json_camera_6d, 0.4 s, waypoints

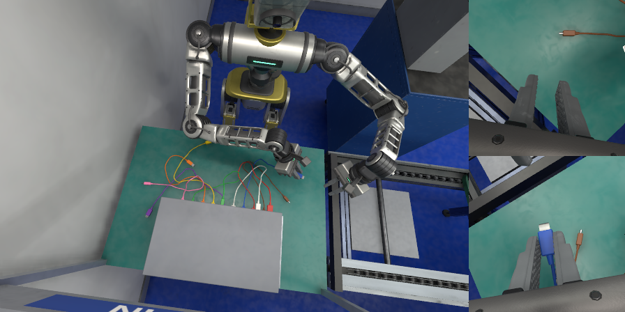R 239 66 820, 52 56 65, -46 82 -34, 16. L 353 121 803, -35 46 82, -44 -85 29, 22. Base. Camera 971, 4 -35 -94
{"right": {"position": [0.239, 0.066, 0.820], "rotation": [0.721, 0.121, -0.683, -0.461, 0.819, -0.341], "gripper": 0.016}, "left": {"position": [0.353, 0.121, 0.803], "rotation": [-0.828, 0.258, -0.499, -0.441, -0.848, 0.293], "gripper": 0.022}, "base": [0.000, 0.000, 0.000]}

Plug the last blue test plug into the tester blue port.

{"right": {"position": [0.121, 0.076, 0.779], "rotation": [0.491, 0.383, -0.782, -0.806, 0.541, -0.241], "gripper": 0.000}, "left": {"position": [0.353, 0.121, 0.803], "rotation": [-0.828, 0.258, -0.498, -0.441, -0.848, 0.294], "gripper": 0.022}, "base": [0.000, 0.000, 0.000]}
